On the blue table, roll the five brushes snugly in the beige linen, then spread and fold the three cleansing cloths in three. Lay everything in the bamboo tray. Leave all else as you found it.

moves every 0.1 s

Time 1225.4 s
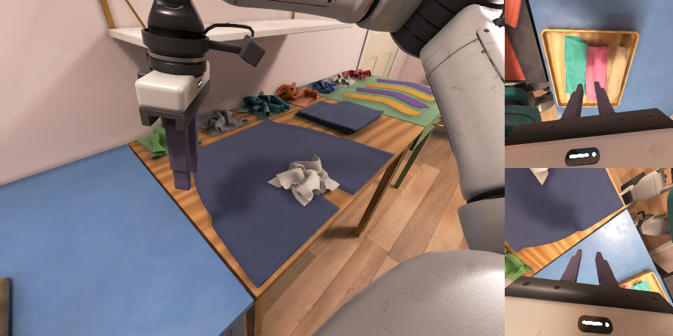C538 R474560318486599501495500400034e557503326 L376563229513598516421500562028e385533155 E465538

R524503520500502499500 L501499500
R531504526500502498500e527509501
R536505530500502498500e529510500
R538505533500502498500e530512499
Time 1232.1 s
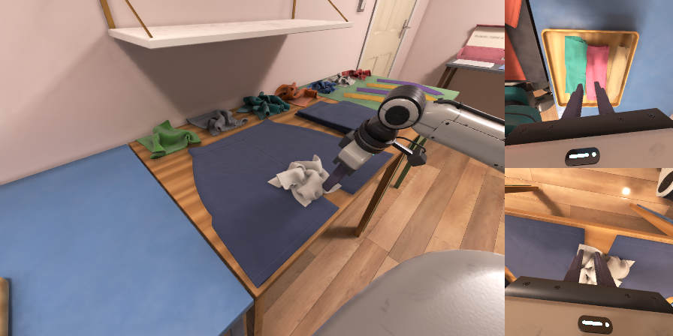C538 R554601357482594528426506433027e623552291 L376563229513598516421500562028e385533155 E465538

hold
R501501500500500499495
R501501501
R502501502501500499495
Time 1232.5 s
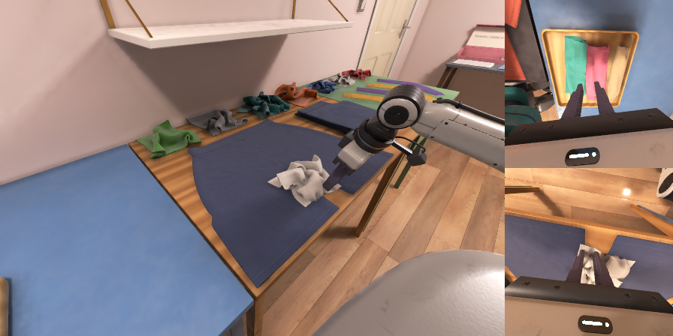C538 R554601357483594528426507433022e623552292 L376563229513598516421500562028e385533155 E465538

hold
R502501501501500499495
R502501502
R502501502501500499496
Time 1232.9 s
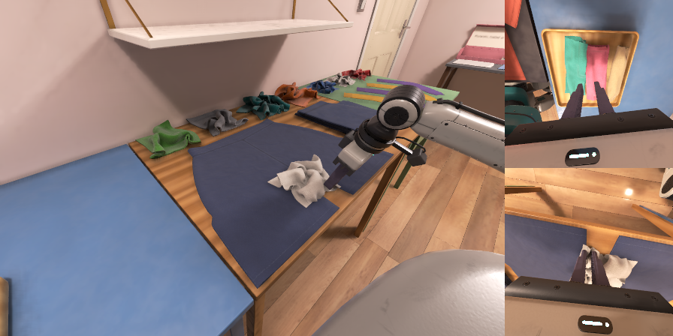C538 R555601358484594530426509433012e623552291 L376563229513598516421500562028e385533155 E465538

hold
R502501501501500499497
R502501502
R502501502501500499500
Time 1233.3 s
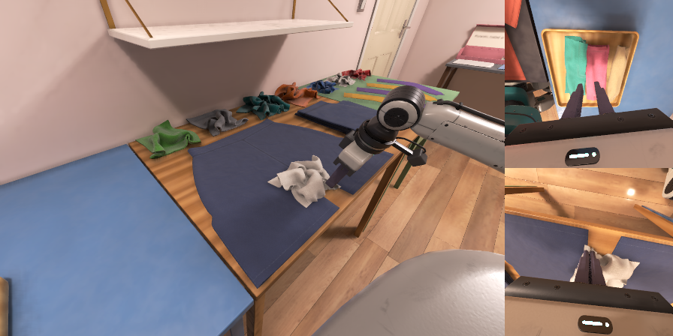C538 R556601358486594531426511433003e623552291 L376563229513598516421500562028e385533155 E465538

hold
R501501501500500499500
hold
hold
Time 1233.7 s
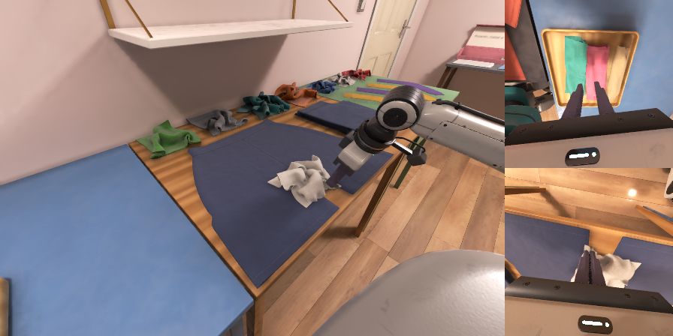C538 R556601359487594532426512433003e623552291 L376563229513598516421500562028e385533155 E465538

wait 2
R500498500
R499495500
R497490501499500500500
R496485501497500500500
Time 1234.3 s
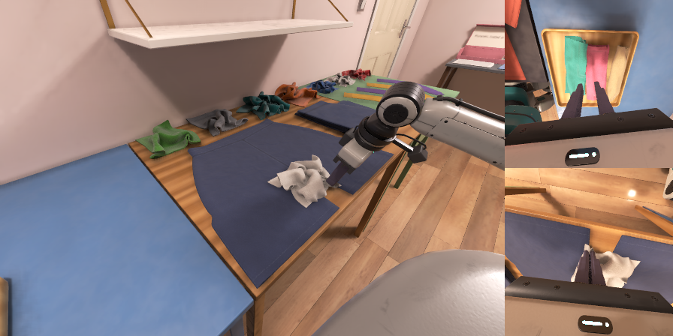C538 R556598359487594531426512433003e622551293 L376563229513598516421500562028e385533155 E465538

R495481501496499500500
R493477502497497500500
R490471503497495500500
R487466504496493500500
